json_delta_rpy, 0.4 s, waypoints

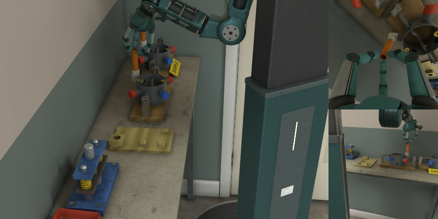R 387 296 193, 25 25 -93, -93 32 -17, 22, tips 0 -20 151, 17 10 151, -17 10 152. Base. Camera -1032 758 812, 80 -32 -51, -39 -92 -3

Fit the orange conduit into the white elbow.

{"arm": {"position": {"x": -40.8, "y": -39.0, "z": 31.7}, "rotation": {"roll": 0.0, "pitch": -0.5, "yaw": 0.0}, "grip": 0.33, "thumb": {"thumb_x": 0.0, "thumb_y": -15.1, "thumb_z": 2.1}, "index": {"index_x": 14.2, "index_y": 8.0, "index_z": 1.9}, "middle": {"middle_x": -13.9, "middle_y": 8.4, "middle_z": 1.3}}}
